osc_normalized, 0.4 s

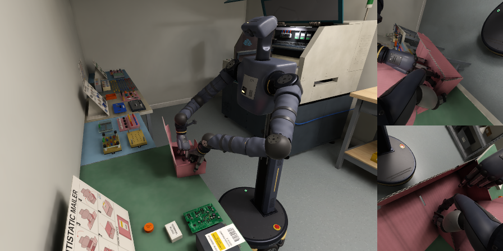R 504 -82 886, 26 -37 -89, -19 89 -42, 16, tips 24 45 122, 22 61 122, 1 90 118, -10 40 67, -21 39 61. L 493 107 900, 43 14 -89, 13 97 21, 31, tips 18 -38 123, 21 -104 124, 4 -65 120, -10 -41 65, -21 -39 59. Base. Camera 790 947 1613, -28 -85 -45, -94 34 -5

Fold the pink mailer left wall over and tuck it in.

[0.000, 0.000, 0.000, 0.000, 0.000, 0.000, 0.98, 0.000, 0.000, 0.000, 0.000, 0.000, 0.000, 0.000, 0.000, 0.000, 0.000, 0.000, 0.000, 0.000, 0.000, 0.000, -0.002, 0.000, 0.006, -0.013, 0.005, -0.001, 0.39, -0.015, 0.147, 0.042, 0.017, 0.045, 0.003, 0.010, -0.095, 0.054, 0.000, 0.000, 0.000, 0.000, 0.000, 0.000, 0.000, 0.000, 0.000]
